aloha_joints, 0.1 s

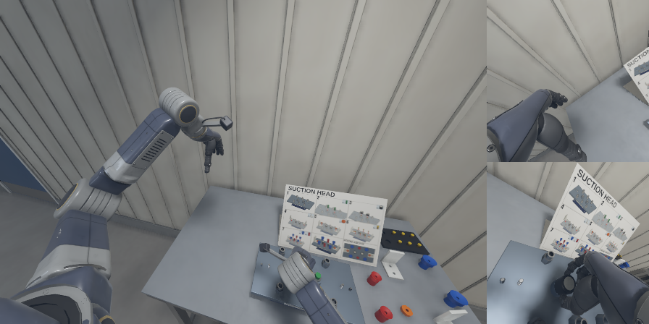R joints 27 19 -70 101 -16 -91 64, 452 -79 115, 1 1 -100, 93 -37 1, 22, tips 10 21 123, 19 72 126, 7 45 63, -10 42 56, -22 42 51. L joints 44 89 -51 87 63 -99 32, 563 243 467, 0 0 -100, -100 0 0, 96, tips 15 12 123, 21 -106 124, 4 -106 125, -13 -107 122, -28 -104 102. Torso joints 734. Base. Camera 121 24 767, 82 21 -54, 25 -97 0
[0.762, 1.555, -0.894, 1.522, 1.092, -1.721, 0.558, 1.00, 0.015, 0.012, 0.123, 0.021, -0.106, 0.124, 0.004, -0.106, 0.125, -0.013, -0.107, 0.122, -0.028, -0.104, 0.102, 0.473, 0.325, -1.229, 1.764, -0.281, -1.583, 1.122, 0.23, 0.010, 0.021, 0.123, 0.019, 0.072, 0.126, 0.007, 0.045, 0.063, -0.010, 0.042, 0.056, -0.022, 0.042, 0.051, 0.734, 0.000, 0.000, 0.000]

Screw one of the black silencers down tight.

[0.762, 1.555, -0.895, 1.520, 1.092, -1.720, 0.556, 1.00, 0.015, 0.012, 0.123, 0.021, -0.106, 0.124, 0.004, -0.106, 0.125, -0.013, -0.107, 0.122, -0.028, -0.104, 0.102, 0.467, 0.332, -1.225, 1.765, -0.274, -1.592, 1.122, 0.33, 0.011, 0.013, 0.124, 0.018, 0.080, 0.126, 0.007, 0.044, 0.066, -0.010, 0.043, 0.058, -0.021, 0.041, 0.053, 0.734, 0.000, 0.000, 0.000]
